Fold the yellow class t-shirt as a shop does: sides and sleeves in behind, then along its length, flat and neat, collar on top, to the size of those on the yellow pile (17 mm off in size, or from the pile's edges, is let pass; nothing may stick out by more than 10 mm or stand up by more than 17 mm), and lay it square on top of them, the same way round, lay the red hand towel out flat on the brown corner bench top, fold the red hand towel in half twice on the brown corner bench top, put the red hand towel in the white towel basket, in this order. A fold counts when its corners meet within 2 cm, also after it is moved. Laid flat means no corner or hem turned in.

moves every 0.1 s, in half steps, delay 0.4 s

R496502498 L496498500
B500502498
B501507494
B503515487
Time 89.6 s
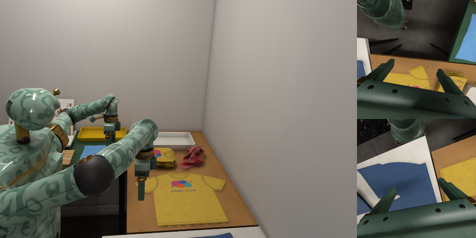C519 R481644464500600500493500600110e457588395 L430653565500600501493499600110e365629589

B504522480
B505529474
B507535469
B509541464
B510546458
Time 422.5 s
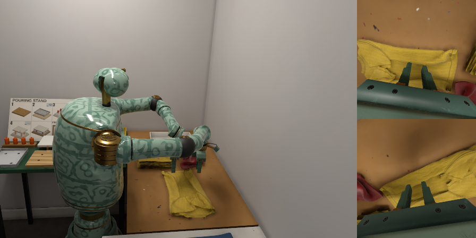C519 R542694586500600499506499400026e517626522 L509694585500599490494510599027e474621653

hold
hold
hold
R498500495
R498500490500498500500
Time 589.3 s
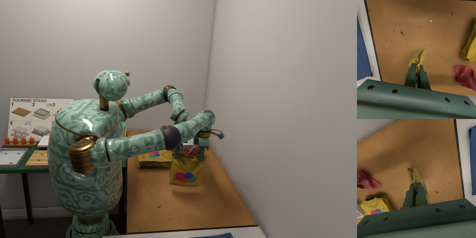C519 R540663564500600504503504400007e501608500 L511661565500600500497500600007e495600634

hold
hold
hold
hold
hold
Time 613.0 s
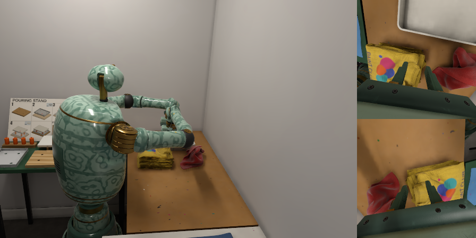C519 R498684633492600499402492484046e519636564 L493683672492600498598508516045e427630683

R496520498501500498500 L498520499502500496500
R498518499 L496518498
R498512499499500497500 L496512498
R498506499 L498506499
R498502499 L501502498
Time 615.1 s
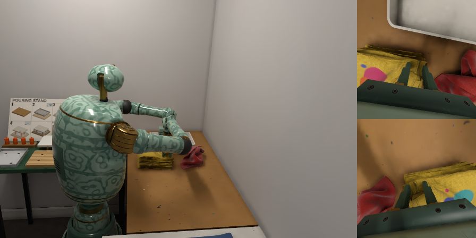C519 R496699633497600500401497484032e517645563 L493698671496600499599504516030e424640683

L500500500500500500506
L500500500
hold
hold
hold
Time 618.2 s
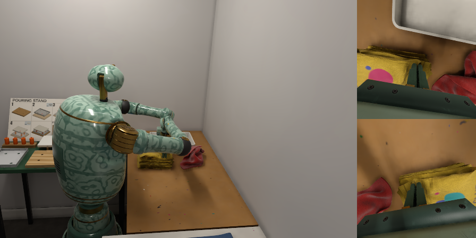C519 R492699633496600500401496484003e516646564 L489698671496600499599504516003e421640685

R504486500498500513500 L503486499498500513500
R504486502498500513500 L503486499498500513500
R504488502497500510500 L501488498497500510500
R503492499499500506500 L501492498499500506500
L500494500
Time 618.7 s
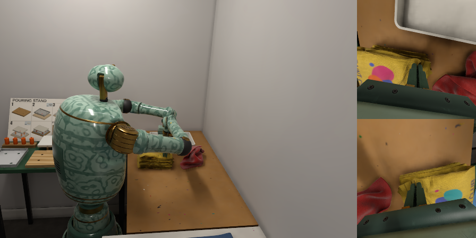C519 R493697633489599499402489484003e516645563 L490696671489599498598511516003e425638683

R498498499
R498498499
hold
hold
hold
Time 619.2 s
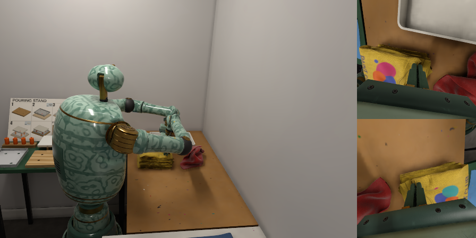C519 R494695633483599498403483484003e517645563 L490694671483599497597517516003e429636681

R501500498499500502500 L500500500499500502500
R503500499
R504500500498500504500 L503500499500500504500
R504498500500500504500 L504500497500500504500
R507500499499500506500 L505500498499500506500
R510502498499500506500 L504500500499500506500
R509500500498500508500 L505502498498502508500
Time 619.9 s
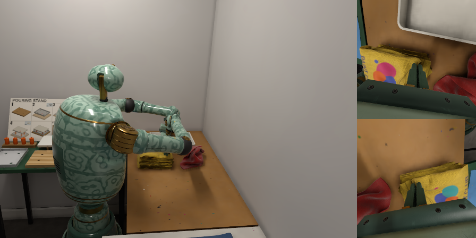C519 R495695633482598497403482485003e517644563 L490694671482598497597518516003e430636680

R510500498498500508500 L504502500498502508500
R512500499499500506500 L505500498499500506500
R512500499499500506500 L504500500499500506500
R507500499499500506500 L504502500499500506500
R506500501500500504500 L504502500499500506500
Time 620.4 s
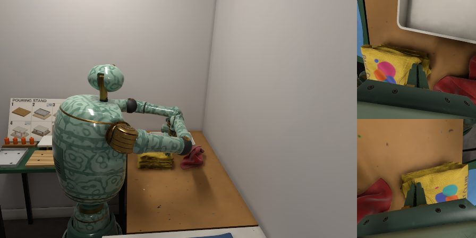C519 R497695633476597496404476485003e517645563 L492694671476597496596524515003e434635677

R504500500500500504500 L503500499
R503500499 L503498499501500503500
hold
hold
hold
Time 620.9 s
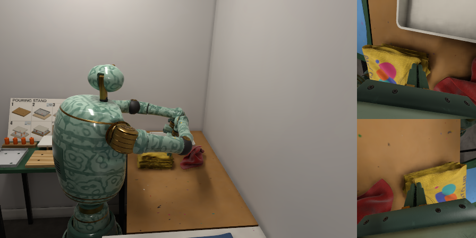C519 R499696633470595495406470485003e517644563 L494695671470595495594530515003e439635672

hold
hold
L498500499
hold
hold
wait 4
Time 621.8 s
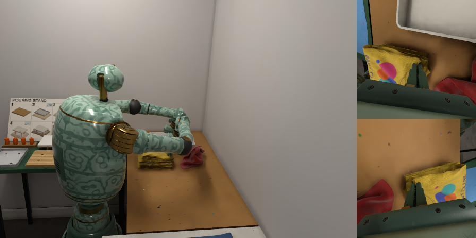C519 R500696633470595495406469485003e517645563 L494695671469595495594531515003e439635671

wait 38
L500500500
R499500502 L502500501501500498500
R498500504501500498500 L504500502
R498502504500500496500 L503502504499500497500
R498502504 L504502502500500496500
R498502504501500498500 L504502502
R498500504501500498500 L504500502501500498500
R499500502 L502500501
R500500500501500498500 L500500500501500498500
L500500500
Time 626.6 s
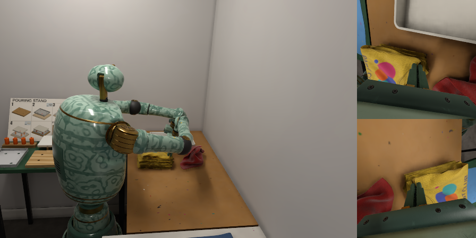C519 R500697634471596495405471485003e516644564 L495696672471596495594529515003e439636672

hold
hold
hold
hold
hold
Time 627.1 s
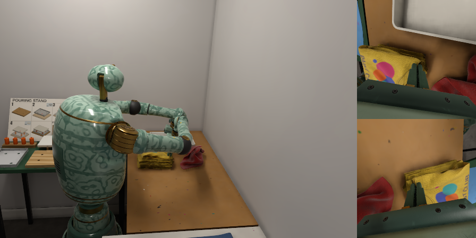C519 R499697634473596496405472485003e516645564 L496696672473596496595528515003e439636672

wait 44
R498500499499500497500 L500500500499500497500
R500502500500500496500 L500502500500500496500
R500504500501500494500 L498504499501500494500
R501506498502500492500 L500506500503500490500
R501506498502500487500 L500504500502498487500
R502504501502500487505 L500502500502500487506
R502502501502500487500 L501502503502500487500
R504500500503500486507 L504502502503500486507
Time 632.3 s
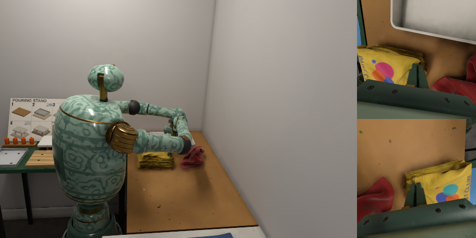C519 R500697634476597496404475485003e516645564 L496697672475597496596525515003e438636673

R505500498504500484500 L506500501504500484500
R507498499503500481511 L508496502502500483511
R508498502503500481500 L511496501503498481500
R510498503504500479507 L510498503504498479507
R510496503503500481500 L508496502503500481500
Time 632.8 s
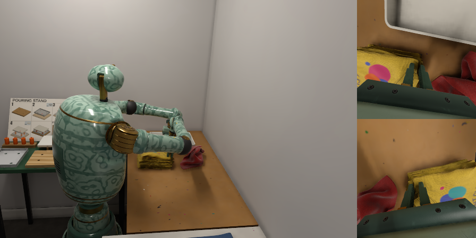C519 R500699634487599498402487484014e516644564 L496698673487599498598513516014e432638678

R507496499503500486500 L506494501501500485500
R504492500502500492500 L504492500502500492500
R503486499 L503488499
R503480499 L503480499
R501476498 L500476500
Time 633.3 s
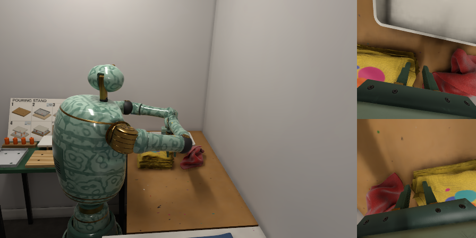C519 R503698635505600501401505484032e517642564 L499697673505600501599495516032e425640682

R498474499 L500474500
R498476499 L500474500
R500484500
L500494500
hold
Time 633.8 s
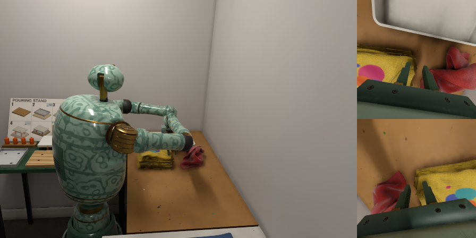C519 R504694635508600502402509484032e518640564 L500694673508600502598492516032e424639683

hold
R494490499 L495490497
R488480496499500502497 L488480496500500500497
R482474496498500504500 L480474495499500502500
R476474495500500504497 L474474494499500506497
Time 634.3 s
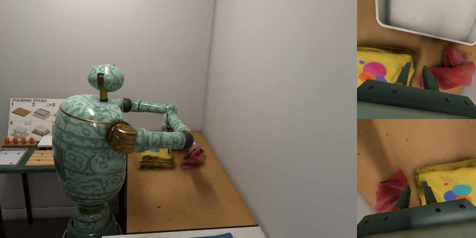C519 R504691635508600501402508484032e518637564 L500690673508600502598492516032e425637683

R468476493499500506500 L468474493498500508500
R464476491498500508497 L463474493498502508496
R460474491498500508500 L457474492498502508500
R458474490497500510496 L455474491499500511497
R458476490497500510500 L456476489499500511500
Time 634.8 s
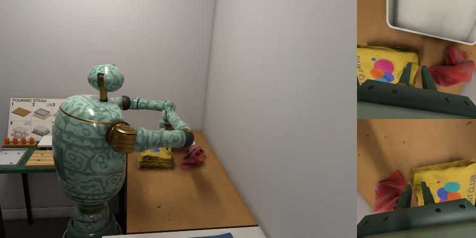C519 R500686634506600501401506484026e518635565 L495685672506600501599494516026e423634685

R458478490498500508497e495504506 L456478489499500511496
R459480493500500509500 L458478490497500510500
R462482492498500508497 L460480491498500508500
R466484492498500508500 L464484491498500508500
R472488493499500506500 L471486495499500506497
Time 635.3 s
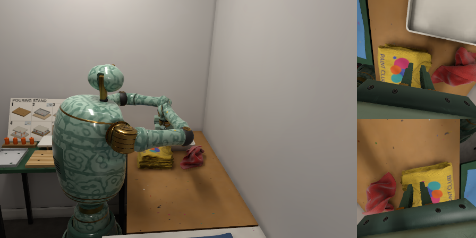C519 R488679631497600499401497484016e518634566 L483678669497600500599504516015e416627689

R480492495500500504500 L479490496500500504500
R487494498498500504500 L487494496500500504500
hold
R498498499 L498498499
hold
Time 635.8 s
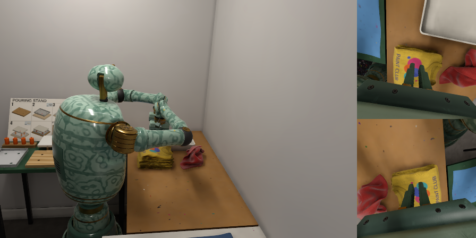C519 R480675630491600499402491484013e517634567 L474674667491600498598509516012e412623691

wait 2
Re506478496
Re510458494
Re509446495
Re506440496
Re504438497
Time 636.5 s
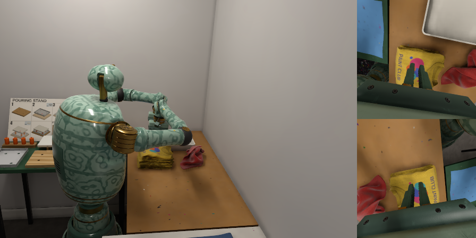C519 R479675630490599498402489484013e517633567 L473674667489599498598511516012e412622691

Re499440497
hold
hold
hold
hold
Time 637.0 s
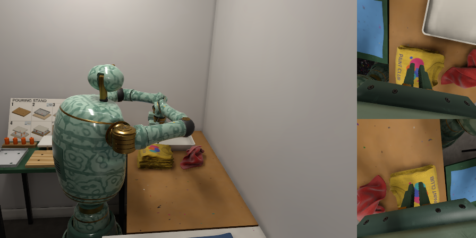C519 R479675630490599498402490484013e518620567 L473674667489599498598511516012e412622691

R504500497 L496498498
R507500495501498498503 L493498496499500497504
R515500492 L487500494500500496500
R525500490502498496500 L483502494501500494504
R531500486502496496500 L479502492501500494500
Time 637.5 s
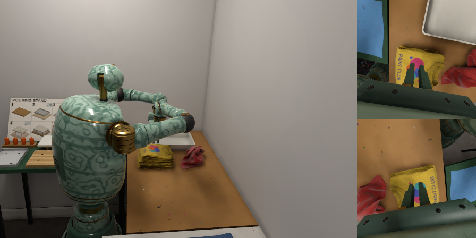C519 R479675630490599498402489484013e518616567 L474674667489599498598511516012e412622691

R535500484502494496506 L476502490501500494504
R539500484500494496500 L476504490501500494500
R542500483501496494503 L475504488502500492504
R542500483501496494500 L477504488502500492500
R543502481501494494503 L475504488502500492500
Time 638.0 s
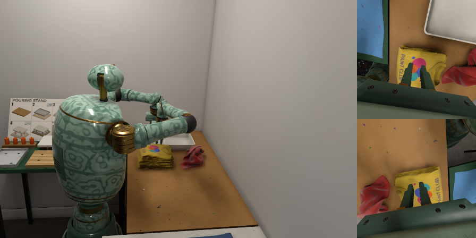C519 R485675627492600499402492481022e521615562 L469674665494600499599506516024e406623693

R542502483500494496500 L478506487501500494500
R537500485502494496500 L481506488501500494503
R534500486502496496500 L486506488
R527500486500498496500 L487508485500500496500
R520500492499498497500 L489512481501500494500
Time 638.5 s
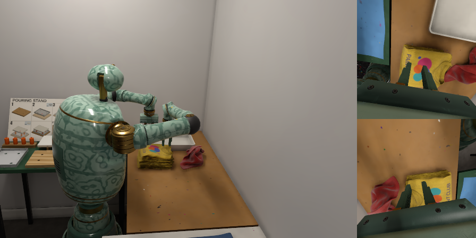C519 R496676623497600499403497477028e524614556 L464676662501600500599499516028e400625695

R511498496501498498503 L488514479501500494500
R505498498 L488514474501500494500
L489516472501500494503
L490518471501500494500
R498500499 L492520471501500494500
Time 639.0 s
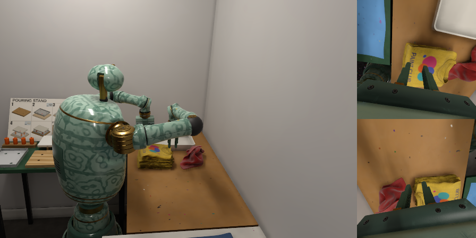C519 R504676620500600500404499473028e526613551 L460678659506600501599494516031e396627696

L492520471
L493518474500498496500
L495516475500500496500
L495514475500500496500
L495512478502500496500
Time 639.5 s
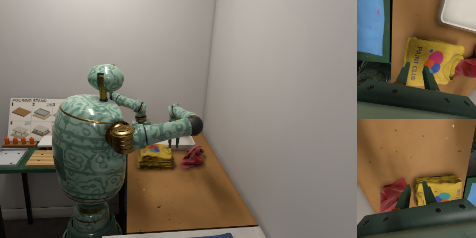C519 R505676620500600500404500473031e526613551 L457683651512599502598488515034e395630695

L495512482502500496500
L497508487
L497504492
hold
hold
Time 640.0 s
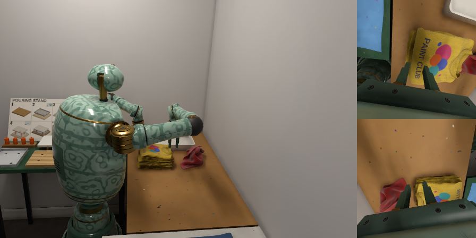C519 R505676620500600500404500473031e526613551 L456688644516599503597484516034e398634694

hold
L500502500
L500506500
L498512499499500497500
L498516499
L498518499501500498500
